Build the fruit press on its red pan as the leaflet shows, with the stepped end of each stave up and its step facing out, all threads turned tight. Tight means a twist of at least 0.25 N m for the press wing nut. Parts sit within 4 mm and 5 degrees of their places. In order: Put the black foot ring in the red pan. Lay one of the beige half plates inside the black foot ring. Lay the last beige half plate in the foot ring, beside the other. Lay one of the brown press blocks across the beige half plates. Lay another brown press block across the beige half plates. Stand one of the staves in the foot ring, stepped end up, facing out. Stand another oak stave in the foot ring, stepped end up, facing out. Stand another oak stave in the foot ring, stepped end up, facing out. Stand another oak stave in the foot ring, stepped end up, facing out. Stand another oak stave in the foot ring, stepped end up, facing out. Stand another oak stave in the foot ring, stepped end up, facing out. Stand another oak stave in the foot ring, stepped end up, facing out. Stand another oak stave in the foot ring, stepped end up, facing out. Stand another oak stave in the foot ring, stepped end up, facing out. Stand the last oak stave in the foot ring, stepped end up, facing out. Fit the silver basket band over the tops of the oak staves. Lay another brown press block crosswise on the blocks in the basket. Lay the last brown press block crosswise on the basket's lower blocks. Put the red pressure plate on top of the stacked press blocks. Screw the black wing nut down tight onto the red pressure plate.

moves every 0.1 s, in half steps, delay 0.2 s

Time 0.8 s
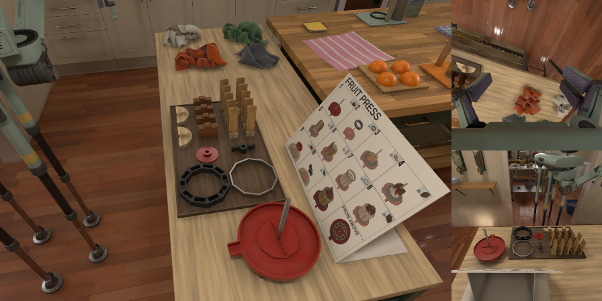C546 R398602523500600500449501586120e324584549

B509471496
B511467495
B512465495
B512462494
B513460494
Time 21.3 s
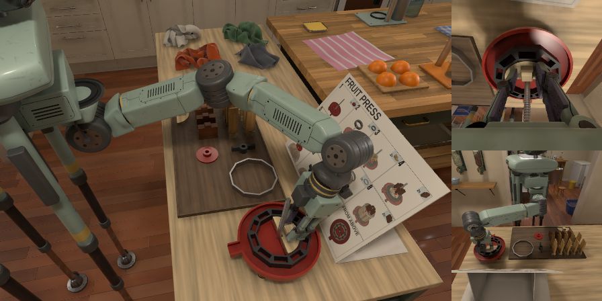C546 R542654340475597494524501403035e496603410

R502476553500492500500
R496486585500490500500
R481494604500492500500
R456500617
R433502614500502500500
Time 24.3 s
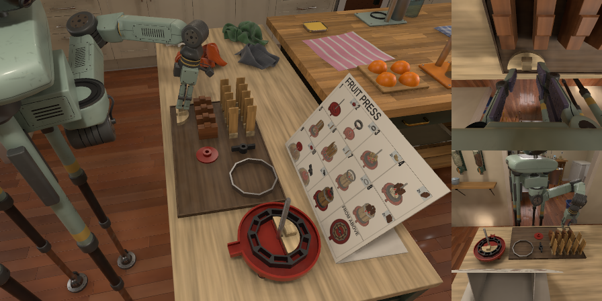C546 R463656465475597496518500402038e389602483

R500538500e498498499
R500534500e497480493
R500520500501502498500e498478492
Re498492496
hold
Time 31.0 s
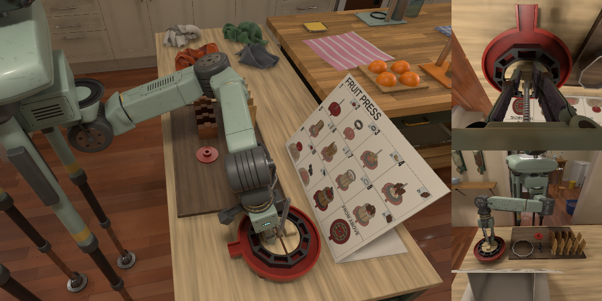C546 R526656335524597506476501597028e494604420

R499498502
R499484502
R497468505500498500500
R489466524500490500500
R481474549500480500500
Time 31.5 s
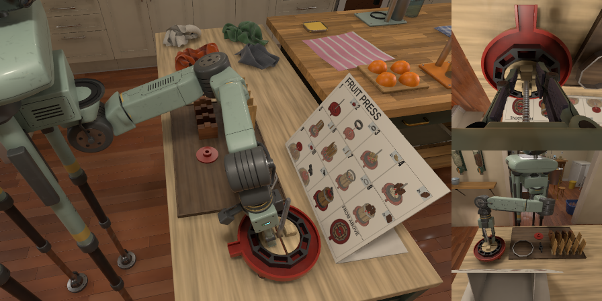C546 R526652336524597506475501597035e494602421

R469484582499466502500e476492563
R460492607500454504500
R452500624497448508500
R451504625494448510503
R452504628492446512500
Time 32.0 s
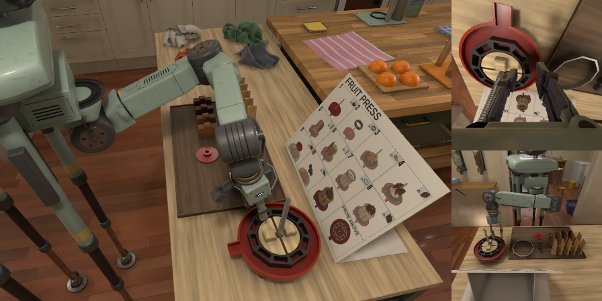C546 R517648358519597511446501584035e486599439

R451504630491444513500
R450504627490446512500
R449504629489446510500e393512605
R450504627487446509500e378512598
R450504627488444507500
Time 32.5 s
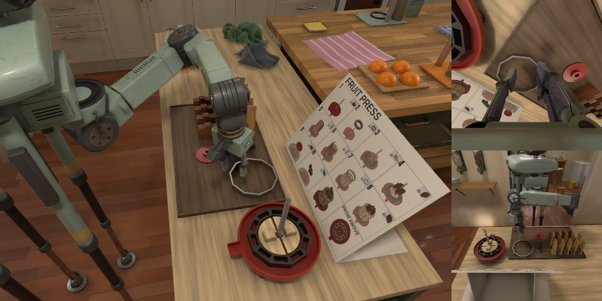C546 R504649391506600508413501549038e464603467

R450502627490444505500e355500571
R452502624492448505500e350488554
R453502622496448502500
R456502614499452502500
R466500590499462502500
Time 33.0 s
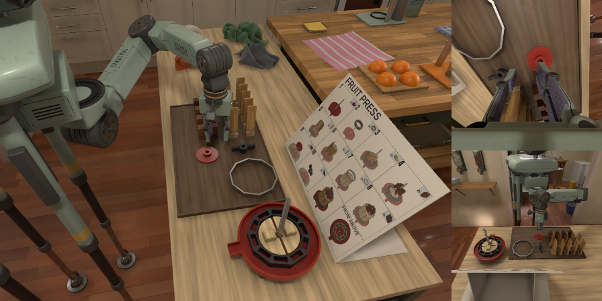C546 R493650420501600500400501508038e427604485

R477500562499474502500
R490502531502486501500
hold
hold
hold
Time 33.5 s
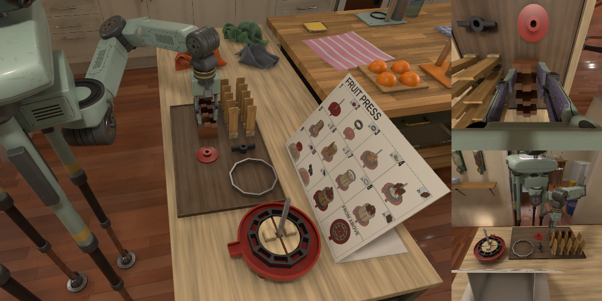C546 R486650438500600500402500482038e412606487

hold
R500516500
R502530501500502500500
R501536503
R500532500
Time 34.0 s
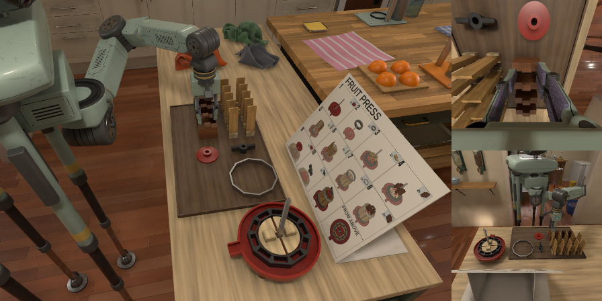C546 R486653438500600500402500482038e413608488

R500520500
hold
R500504500500500500490
R500504500500500500490
R500504500500500500490
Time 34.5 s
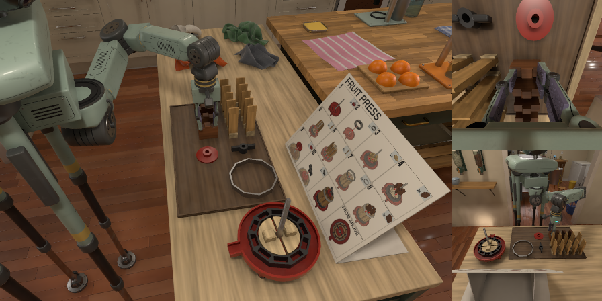C546 R486657438500600500402500483038e412610488

R500504500500500500466
hold
hold
R500504500
hold
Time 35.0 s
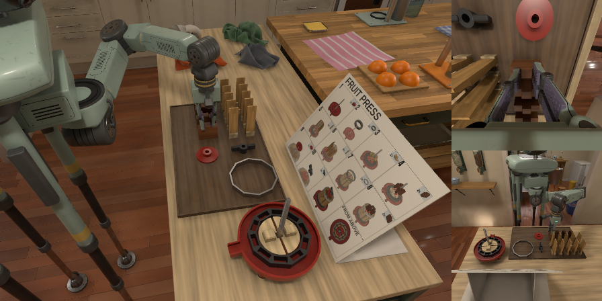C546 R486657438500600500402500483023e412610488

hold
hold
hold
hold
R503492495
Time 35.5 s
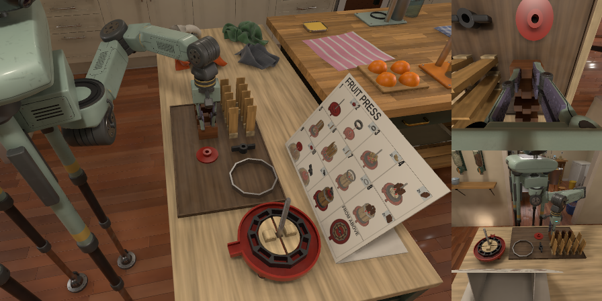C546 R486657438500600500402500483022e412610488

R505478484
R512468458
R521464430
R531468403500502500500
R537470386
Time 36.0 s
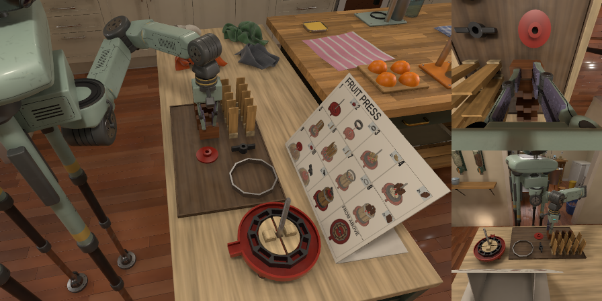C546 R489651427500600500401500483022e420605486

R537474379498502499500
R537478379498504499500
R538480377e621486440
R540480374498502499500e623494429
R538482377498502499500e612496422
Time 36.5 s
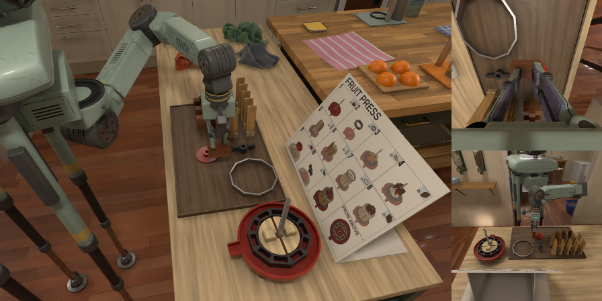C546 R499644395499600500401500485022e449594473

R536482381e606504416
R538482377498502499500e598500406
R541482377498504499500
R537482379
R537482374499504497500e572508387
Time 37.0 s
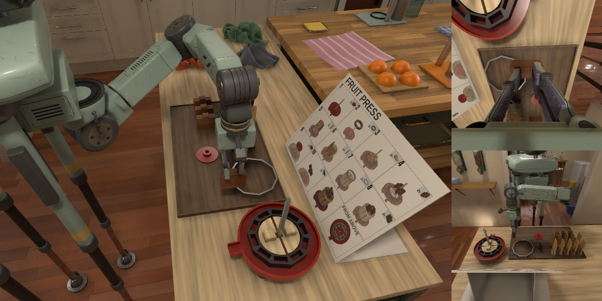C546 R508640366499600500401499487022e476592449

R540486378e566520385
R543490380498502499500
R547492397
R553496417499496497500
R563502453498488496500
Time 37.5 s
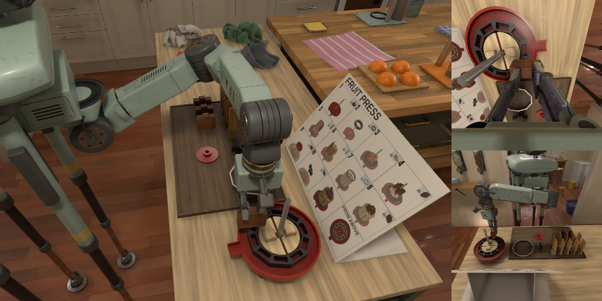C546 R519637335499600501401499489022e491593418

R569506480497484498500
R564506503498482499500
R554506513501484498500
R532504513
hold
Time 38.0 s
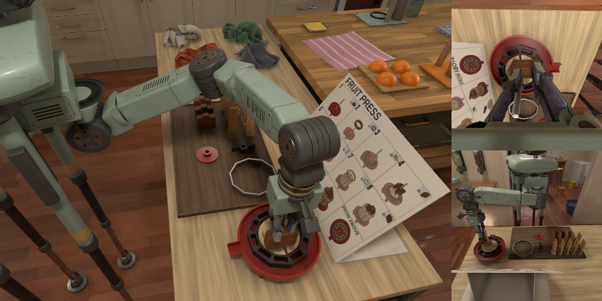C546 R535638330499600500403499476022e494595408

hold
hold
R499508509
R497518512
R498524511
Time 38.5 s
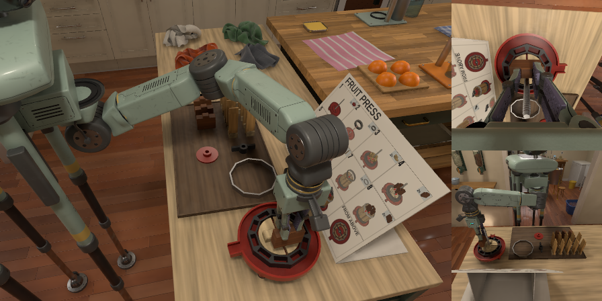C546 R535639331500600501403500476022e494595408

R500524504499500502500
R500522500
R500518500
hold
hold
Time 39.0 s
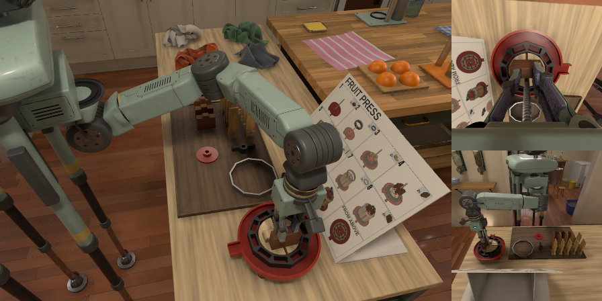C546 R535644332499600500403499476022e494598411

R500500500
hold
R500500500500500500513
hold
hold
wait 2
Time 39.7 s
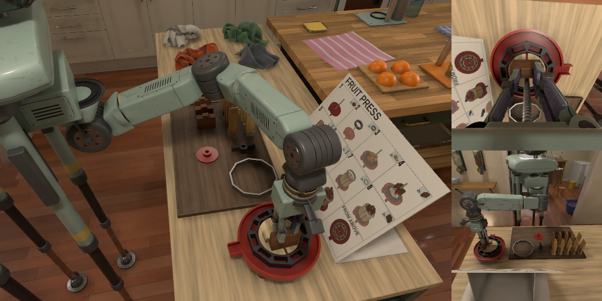C546 R535645332499600500403499476034e494598411

hold
R500498500
R499488502
R498476506
R492476528500498500500
R486484552
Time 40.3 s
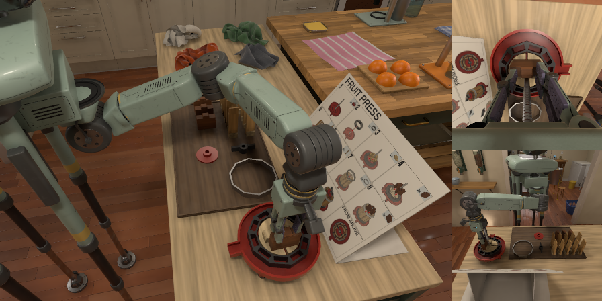C546 R535642332499600500403499476035e494597411

R473494583500498500500
R464502601
R457506612
R453510615500502500503
R449512614502502501503
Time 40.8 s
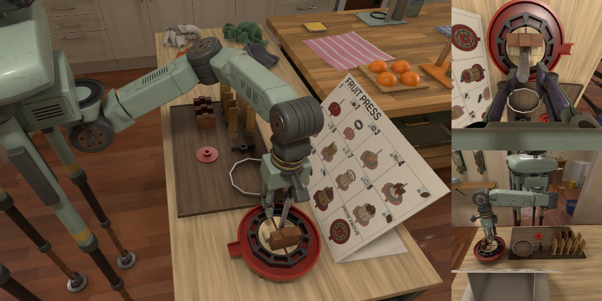C546 R529641351500600500403500474035e487595433

R446510615501502503500
R447510613501502503500
R448510616
R446512618501502503500
R449510614501504503500e414534583
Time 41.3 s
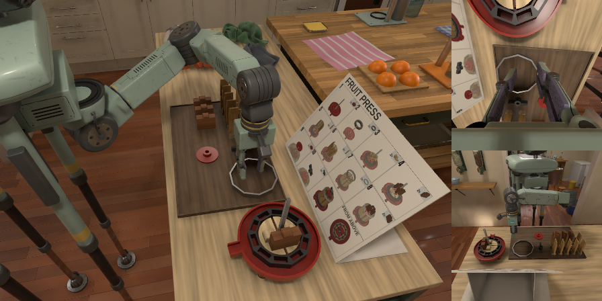C546 R515643381501600500403501476038e469599461

R446512618e405536579
R446512618502502501500e386508567
R446510615502502501500e378500558
R446510615502504501500e371496546
R449510614e371500534
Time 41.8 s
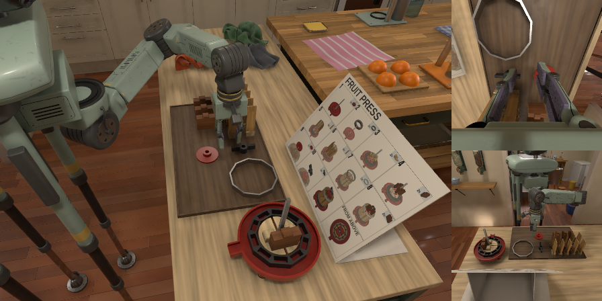C546 R500647414501600500402501478038e441604481

R450512615501502503500e377508526
R451510611501502503500e380498514
R457510601e397500506
R468508577502502501500e428506502
R477506554e453516503
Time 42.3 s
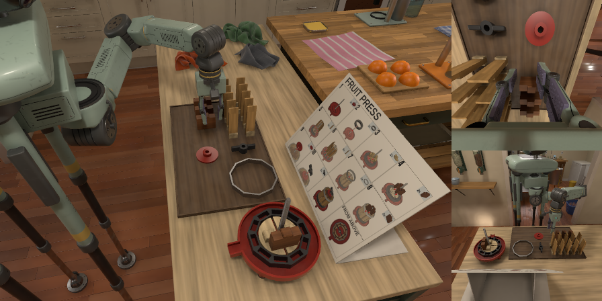C546 R487649443500600499402500481038e409604487

R489502529
hold
hold
hold
hold
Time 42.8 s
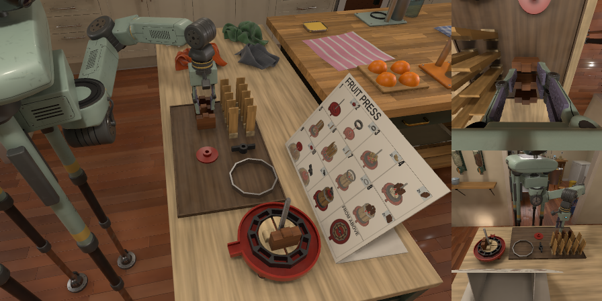C546 R484650450500600500402500481038e403607487

R500516500
R502534501500502500500
R502540501
R500532500
R500518500
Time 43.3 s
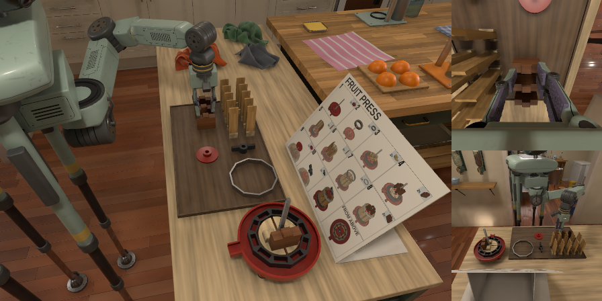C546 R484656451500600500402500482038e403609488

hold
R499506502500500500490
R500506500500500500490
R500506500500500500490
R502506501500500500465
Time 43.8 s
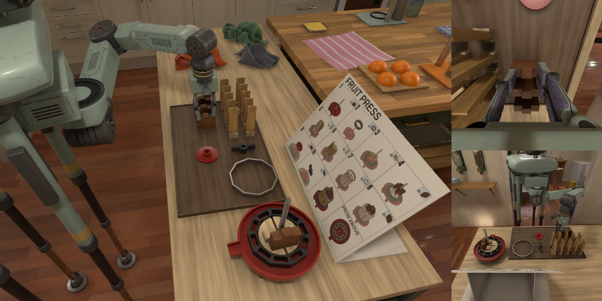C546 R484657450500600500402500482035e403610488

hold
hold
hold
hold
hold
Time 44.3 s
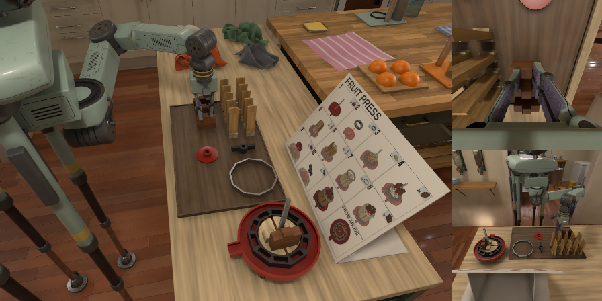C546 R484657451500600500402500482023e403610488

hold
hold
hold
R502492497
R505482489
R515472465
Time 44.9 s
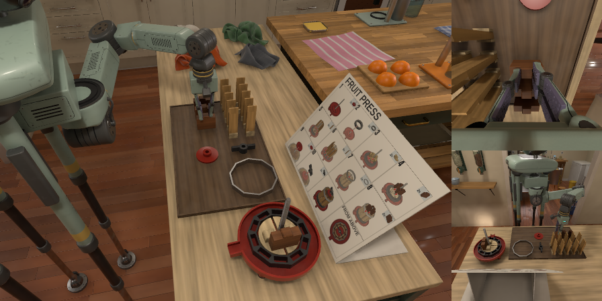C546 R484657451500600500402500482022e403610488

R527472439500498500500
R540474414
R547474397500498500500
R549474389500498500500
R549476389498496499500
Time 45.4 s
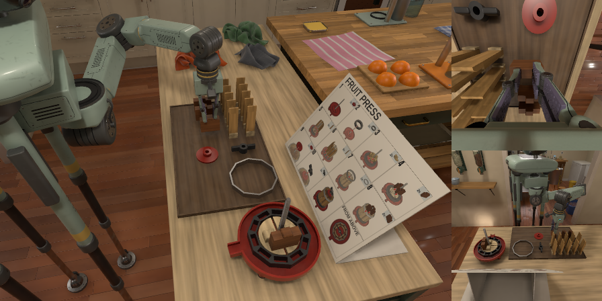C546 R492650433500600500402500481022e420601485

R550480387
R550484387e616492455
R551486386498498499500e620498446
R551488386e612496436
R551486386e612506429
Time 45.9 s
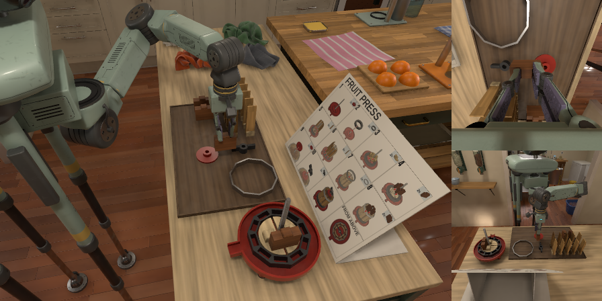C546 R505645404499600500402499479022e449595474

R550486387499498497500e603510423
R552488388e591496413
R553488387e577482405
R552486388498498499500
R551486390498496499500
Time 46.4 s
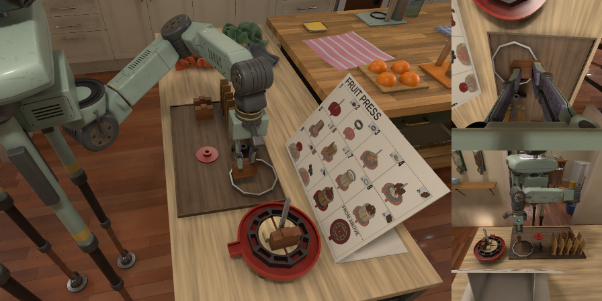C546 R519642374499600500403499478022e475593451

R549488394
R546488401499498497500
R535490427
R524494451
R512496477
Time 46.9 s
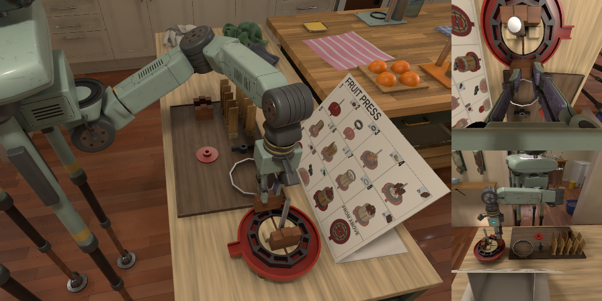C546 R530639349499600500403499475022e488591426

R505498492
R502500501
hold
R500502500
R502510497
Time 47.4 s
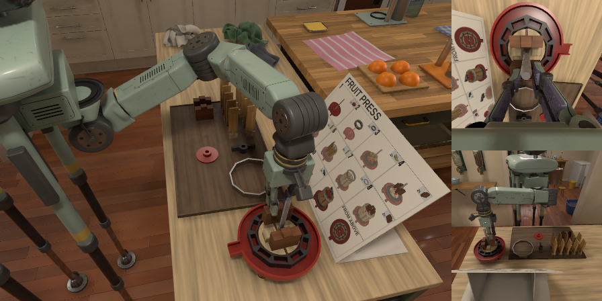C546 R532638345500600500403500475022e489592423

R503518492
R502524494
R501524498
R500520500
R500518500
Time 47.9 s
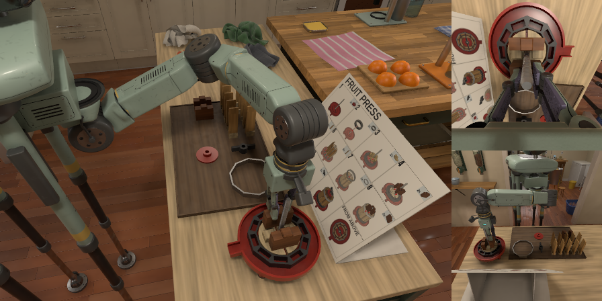C546 R532643344500600500403500475022e490593423

hold
hold
hold
R500502500500500500513
hold
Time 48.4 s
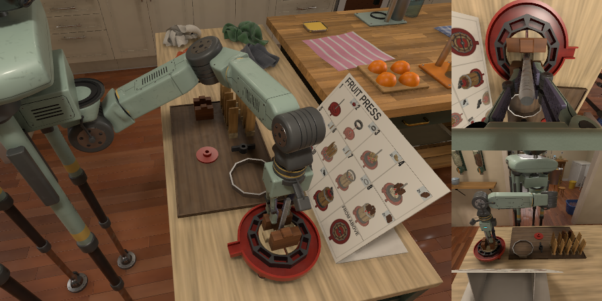C546 R532645344500600500403500475022e490594423

hold
R500502500
hold
hold
R499494502
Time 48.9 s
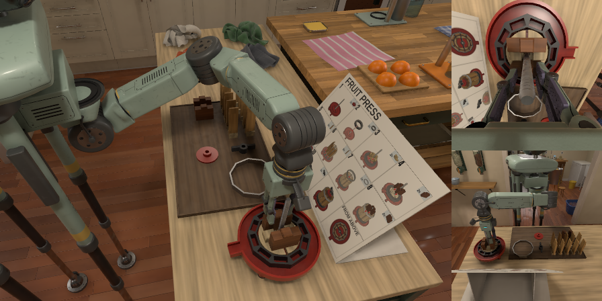C546 R532645344500600500403500475035e490594423

R500480504500502500500
R496472521500510500500
R493474548500524500500
R491482582500540500497
R489488611500552500500
R487492629502562501500
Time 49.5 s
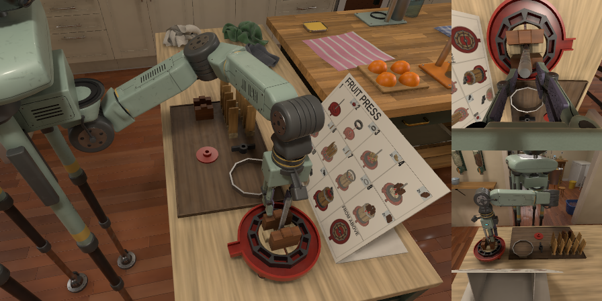C546 R531640350500600500401500487035e487593431

R488492635501564503500
R489492633501564503500
R488492635502564501500
R488494635502566501496e433514579
R487494636502566501500e427508574
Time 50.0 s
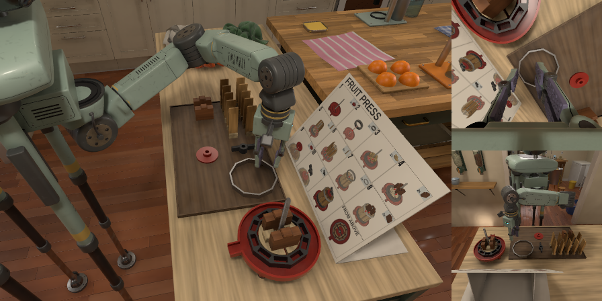C546 R528637387500600499412501547032e474600457

R487492636502566501496e421494564
R486492633502566501500e424496556
R487492632502564501500e423492546
R487494629502562501500e427496541
R488496608502552501500e447506531
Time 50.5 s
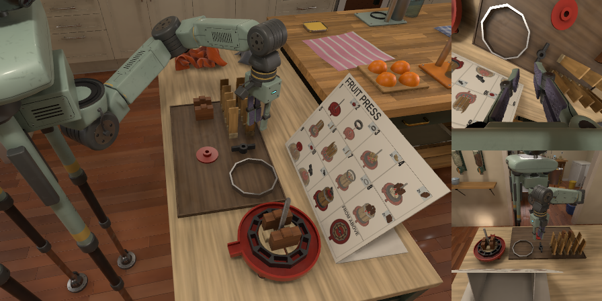C546 R524635423500600499453501588027e454600474

R493498578502540501500e464506520
R498500548502526501500e476494508
R499500521
hold
hold
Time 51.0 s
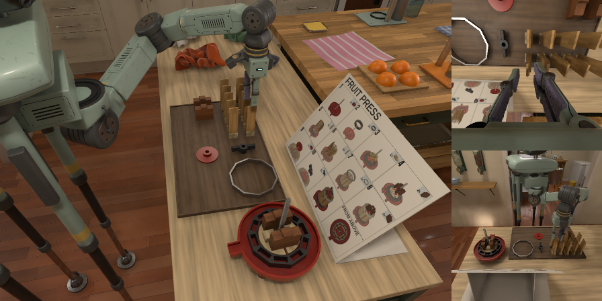C546 R522634441500600500483500598027e444600478

hold
hold
hold
R501500498
hold
hold
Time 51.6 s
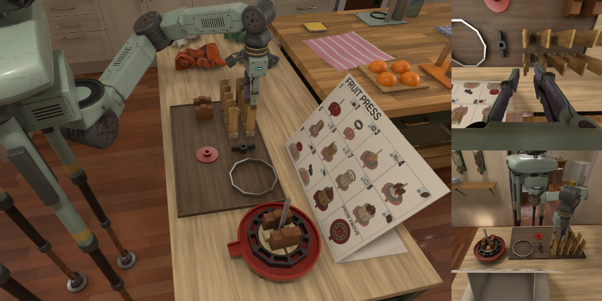C546 R522635441500600500483500598027e444600478

hold
R501518498
R503536499
R503548499
R502546501
R500544500
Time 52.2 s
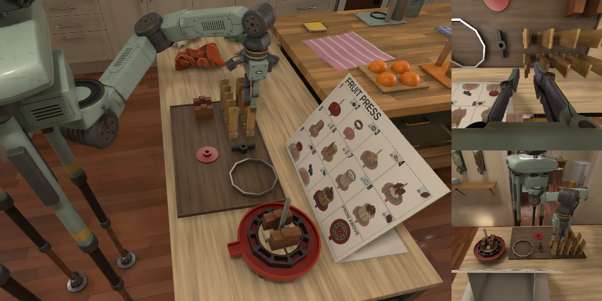C546 R523639441500600500482500598027e444603479

R502536501
R500522500
hold
R500500500
R500500500500500500473
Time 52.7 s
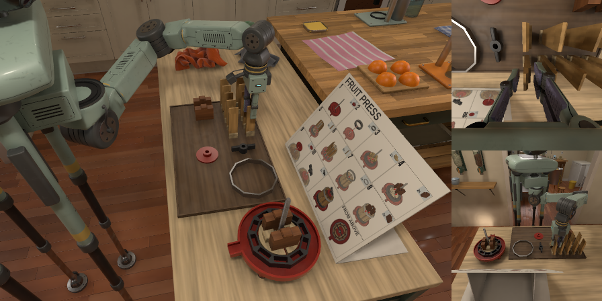C546 R523648441500600500483500598027e444606480

hold
hold
hold
hold
hold
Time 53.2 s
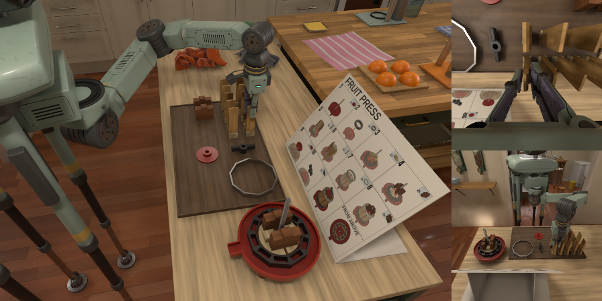C546 R523648441500600500483500598012e444607480

hold
hold
hold
hold
R500480500
